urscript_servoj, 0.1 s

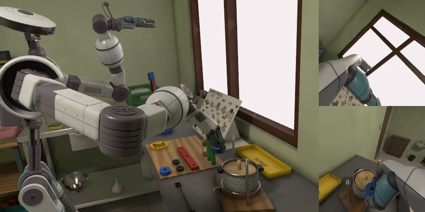R joints 74 64 -73 113 40 -105 143, 647 -442 187, 34 -1 -94, -5 -100 -1, 29, tips 21 24 153, 22 91 155, 9 56 79. L joints 74 16 -16 134 17 -110 112, 610 95 721, 71 -68 -17, -69 -72 3, 119, tips 21 14 152, 30 -130 154, 6 -130 154. Torso joints 555. Base. Camera 109 -1245 631, 35 90 -26, 92 -38 -11
servoj([1.2929, 1.1187, -1.2805, 1.9790, 0.6943, -1.8383, 2.4944]) # right
rq_move(193) # right
set_thumb([0.021, 0.024, 0.153]) # right
set_index([0.022, 0.091, 0.155]) # right
set_middle([0.009, 0.056, 0.079]) # right
servoj([1.2999, 0.2863, -0.2864, 2.3386, 0.3032, -1.9166, 1.9478]) # left
rq_move(0) # left
set_thumb([0.021, 0.014, 0.152]) # left
set_index([0.030, -0.130, 0.154]) # left
set_middle([0.006, -0.130, 0.154]) # left
set_torso([0.555])
set_base([0.000, 0.000, 0.0000])

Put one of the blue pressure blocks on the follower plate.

servoj([1.3222, 1.1252, -1.2732, 1.8881, 0.7040, -1.8329, 2.4752]) # right
rq_move(225) # right
set_thumb([0.022, 0.042, 0.150]) # right
set_index([0.024, 0.073, 0.152]) # right
set_middle([0.009, 0.055, 0.079]) # right
set_thumb([0.021, 0.013, 0.152]) # left
